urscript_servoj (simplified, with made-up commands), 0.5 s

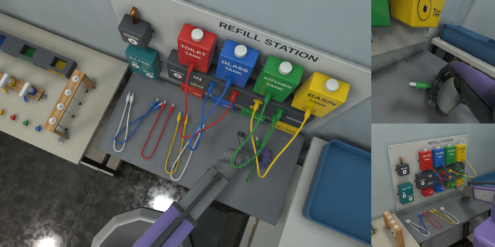R joints 30 68 162 -40 -36 89, 655 -413 749, 34 -2 -94, 6 -100 4, 0, tips 17 39 103, 19 55 103, 7 32 76, -8 30 70, -16 31 60. Torso joints 667. Base. Camera 377 -174 2017, 25 6 -97, 23 -97 -1
servoj([0.5252, 1.1892, 0.162, -0.6929, -0.6366, 1.5481])
rq_move(255)
set_thumb([0.017, 0.039, 0.103])
set_index([0.019, 0.055, 0.103])
set_middle([0.007, 0.032, 0.076])
set_ring([-0.008, 0.030, 0.070])
set_little([-0.016, 0.031, 0.060])
set_torso([0.667])
set_base([0.000, 0.000, 0.0000])

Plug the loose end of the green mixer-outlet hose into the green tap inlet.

servoj([0.5618, 1.1541, 0.102, -0.0945, -0.4267, 0.7050])
rq_move(254)
set_thumb([0.022, 0.065, 0.082])
set_index([0.026, 0.032, 0.080])
set_middle([0.007, 0.033, 0.071])
set_ring([-0.008, 0.029, 0.063])
set_little([-0.016, 0.031, 0.057])
